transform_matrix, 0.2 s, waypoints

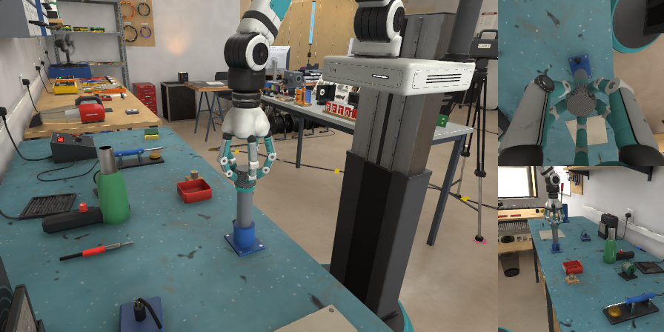R 579 160 191, -1 1 -100, -40 91 1, 43, tips 0 -30 146, 28 -8 147, 17 23 146, -16 25 146, -28 -9 146. Camera 878 736 468, -44 -82 -37, -89 46 2
matrix: -0.915 -0.404 -0.006 0.579 -0.404 0.915 0.005 0.160 0.003 0.007 -1.000 0.191; gripper: 0.043; thumb: 0.000 -0.030 0.146; index: 0.028 -0.008 0.147; middle: 0.017 0.023 0.146; ring: -0.016 0.025 0.146; little: -0.028 -0.009 0.146

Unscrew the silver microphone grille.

matrix: -0.634 -0.773 0.001 0.579 -0.773 0.634 -0.002 0.158 0.001 -0.002 -1.000 0.192; gripper: 0.028; thumb: 0.001 -0.015 0.139; index: 0.002 -0.004 0.133; middle: 0.004 0.003 0.134; ring: -0.004 0.005 0.135; little: -0.006 0.002 0.134
